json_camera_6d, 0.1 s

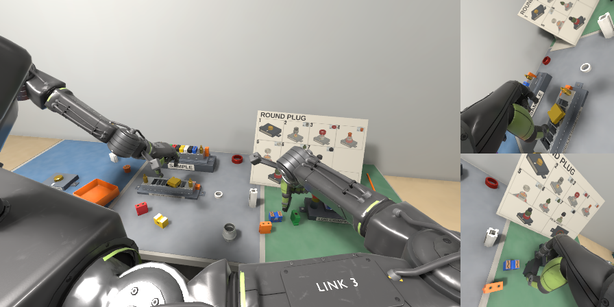R 176 139 672, -2 85 52, 46 -45 76, 19, tips 16 23 124, 15 69 125, 6 45 63, -10 43 56, -22 42 51. L -222 56 788, -7 68 73, -63 54 -56, 32, tips 15 -14 124, 15 -79 125, 6 -44 74, -10 -40 66, -22 -39 59. Base. Camera 1463, 2 -85 -52
{"right": {"position": [0.176, 0.139, 0.672], "rotation": [-0.886, -0.253, 0.388, 0.463, -0.455, 0.761], "gripper": 0.019, "thumb": [0.016, 0.023, 0.124], "index": [0.015, 0.069, 0.125], "middle": [0.006, 0.045, 0.063], "ring": [-0.010, 0.043, 0.056], "little": [-0.022, 0.042, 0.051]}, "left": {"position": [-0.222, 0.056, 0.788], "rotation": [0.776, 0.494, -0.392, -0.627, 0.537, -0.564], "gripper": 0.032, "thumb": [0.015, -0.014, 0.124], "index": [0.015, -0.079, 0.125], "middle": [0.006, -0.044, 0.074], "ring": [-0.010, -0.040, 0.066], "little": [-0.022, -0.039, 0.059]}, "base": [0.000, 0.000, 0.000]}

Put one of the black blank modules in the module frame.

{"right": {"position": [0.177, 0.140, 0.673], "rotation": [-0.886, -0.254, 0.388, 0.463, -0.454, 0.761], "gripper": 0.004, "thumb": [0.017, 0.034, 0.122], "index": [0.016, 0.058, 0.122], "middle": [0.006, 0.045, 0.063], "ring": [-0.010, 0.043, 0.056], "little": [-0.022, 0.042, 0.050]}, "left": {"position": [-0.218, 0.060, 0.788], "rotation": [0.881, 0.446, -0.156, -0.443, 0.662, -0.605], "gripper": 0.033, "thumb": [0.015, -0.014, 0.124], "index": [0.015, -0.079, 0.125], "middle": [0.006, -0.043, 0.074], "ring": [-0.010, -0.040, 0.065], "little": [-0.021, -0.039, 0.059]}, "base": [0.000, 0.000, 0.000]}
